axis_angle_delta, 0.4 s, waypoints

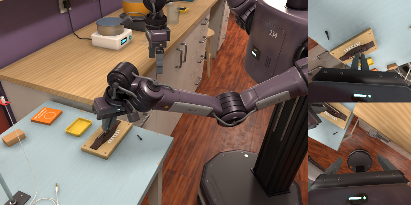R 510 -41 208, 0 0 -100, 0 -100 0, 110. L 695 101 72, 28 -22 -93, 91 37 19, 6. Camera 676 731 600, -17 -80 -58, -98 20 0

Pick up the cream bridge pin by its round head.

right position: 0.0 0.0 0.0
left position: 0.0 -0.9 -1.0; rotation: -0.69 0.29 0.66 12.4; gripper: 0.0
